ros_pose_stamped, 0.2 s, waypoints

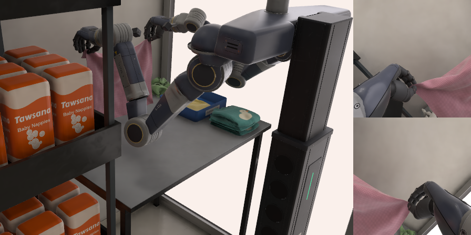R 606 -44 1142, 55 4 -83, 83 6 56, 0, tips 17 45 121, 20 59 125, 5 57 124, -13 54 121, -28 55 109. L 605 245 1142, 56 -4 -83, -83 6 -56, 0, tips 16 -44 122, 21 -58 125, 4 -57 125, -13 -53 122, -28 -55 109. Base. Camera -556 1014 1560, 61 -66 -44, -71 -70 6
right_pose: {position: {x: 0.6060, y: -0.0439, z: 1.1423}, orientation: {x: 0.653, y: 0.699, z: 0.213, w: 0.198}}
right_gripper: {position: 0.0000}
right_thumb: {thumb_x: 0.0170, thumb_y: 0.0454, thumb_z: 0.1210}
right_index: {index_x: 0.0203, index_y: 0.0589, index_z: 0.1248}
right_middle: {middle_x: 0.0046, middle_y: 0.0571, middle_z: 0.1242}
right_ring: {ring_x: -0.0127, ring_y: 0.0538, ring_z: 0.1215}
right_little: {little_x: -0.0280, little_y: 0.0555, little_z: 0.1095}
left_pose: {position: {x: 0.6054, y: 0.2448, z: 1.1417}, orientation: {x: -0.653, y: 0.699, z: -0.214, w: 0.200}}
left_gripper: {position: 0.0000}
left_thumb: {thumb_x: 0.0160, thumb_y: -0.0442, thumb_z: 0.1216}
left_index: {index_x: 0.0212, index_y: -0.0581, index_z: 0.1248}
left_middle: {middle_x: 0.0039, middle_y: -0.0574, middle_z: 0.1245}
left_ring: {ring_x: -0.0127, ring_y: -0.0530, ring_z: 0.1219}
left_little: {little_x: -0.0277, little_y: -0.0555, little_z: 0.1090}
base: {forward: 0.0000, left: 0.0000, turn_left: 0.000}

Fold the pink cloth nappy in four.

right_thumb: {thumb_x: 0.0177, thumb_y: 0.0561, thumb_z: 0.1166}
right_index: {index_x: 0.0200, index_y: 0.0476, index_z: 0.1207}
right_middle: {middle_x: 0.0047, middle_y: 0.0534, middle_z: 0.1224}
right_ring: {ring_x: -0.0127, ring_y: 0.0544, ring_z: 0.1214}
left_pose: {position: {x: 0.6054, y: 0.2449, z: 1.1417}, orientation: {x: -0.653, y: 0.699, z: -0.214, w: 0.200}}
left_gripper: {position: 0.0001}
left_thumb: {thumb_x: 0.0166, thumb_y: -0.0538, thumb_z: 0.1171}
left_index: {index_x: 0.0206, index_y: -0.0491, index_z: 0.1215}
left_middle: {middle_x: 0.0041, middle_y: -0.0529, middle_z: 0.1225}
left_little: {little_x: -0.0277, little_y: -0.0554, little_z: 0.1090}
